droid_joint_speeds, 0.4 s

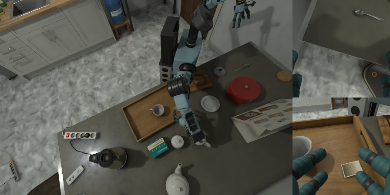R joints 11 139 -65 105 150 -109 -81, 86 -459 878, -57 67 -47, 77 63 -4, 41, tips 19 -27 131, 19 30 132, -19 29 131, -19 -28 131. L joints 94 94 -50 116 112 -99 91, 381 361 1009, 43 -25 -87, -50 -87 0, 112, tips 19 66 131, 19 -66 131, -19 -66 131, -19 66 131. Torso joints 494. Base. Camera 70 -780 1781, -24 36 -90, 94 32 -13

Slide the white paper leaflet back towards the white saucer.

[0.26, -0.23, 0.14, -0.08, 0.46, -0.07, 0.97, 0.79, 0.000, 0.012, -0.002, 0.000, -0.012, -0.002, 0.000, -0.011, -0.002, 0.000, 0.010, -0.002, 0.00, 0.00, 0.00, 0.00, 0.00, 0.00, 0.00, 0.00, 0.000, 0.000, 0.000, 0.000, 0.000, 0.000, 0.000, 0.000, 0.000, 0.000, 0.000, 0.000, 0.000, 0.000, 0.000, 0.000]
